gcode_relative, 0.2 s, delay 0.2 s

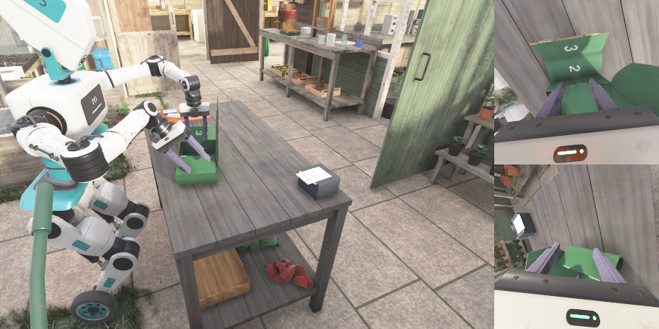R 511 -171 127, 58 -1 -81, -80 18 -58, 84. L 504 126 83, 1 -1 -100, 100 0 1, 63. Base. Camera 581 -1070 689, 11 84 -54, 99 -13 1

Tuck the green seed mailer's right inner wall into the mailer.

T1 G91 G1 X0.9 Y22.7 Z-2.0 A0.0 B0.0 C0.0 S84.5
T2 G91 G1 X0.0 Y0.0 Z0.0 A0.0 B0.0 C0.0 S64.7
